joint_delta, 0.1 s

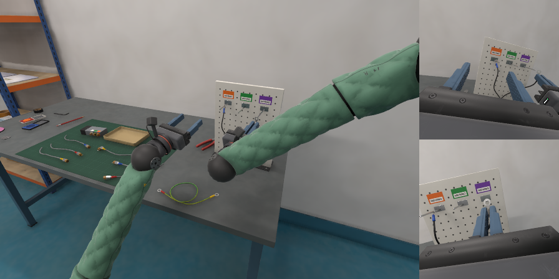R joints 114 5 -131 108 -164 114 129, 826 43 240, 90 -34 26, -36 -93 0, 5. L joints 18 23 -2 125 -145 33 0, 795 266 249, 90 -36 25, -37 -93 0, 75. Torso joints 548. Camera 150 26 553, 84 22 -49, 25 -97 0

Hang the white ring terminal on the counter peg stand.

R500500500500500500500495 L500501500499501500500500
